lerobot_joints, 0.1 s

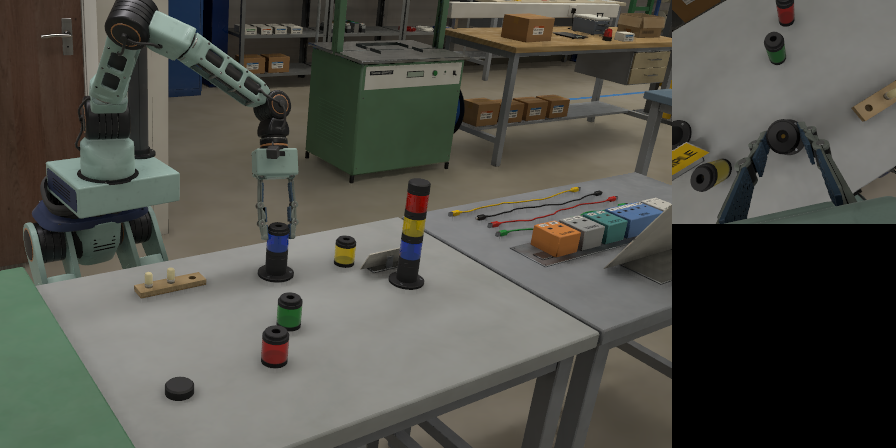R joints 16 39 65 115 -74 61 110, 497 197 111, 40 -16 -90, -37 -93 0, 48. Torso joints 296. Camera 1756 -725 787, -70 61 -39, 63 78 8
{"j1.pos": 16.3, "j2.pos": 39.2, "j3.pos": 65.4, "j4.pos": 115.0, "j5.pos": -73.8, "j6.pos": 60.8, "j7.pos": 109.6, "grip.pos": 35, "t1.pos": 296.0}

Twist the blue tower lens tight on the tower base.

{"j1.pos": 16.5, "j2.pos": 39.1, "j3.pos": 65.3, "j4.pos": 115.0, "j5.pos": -73.7, "j6.pos": 60.7, "j7.pos": 109.6, "grip.pos": 28, "t1.pos": 296.1}
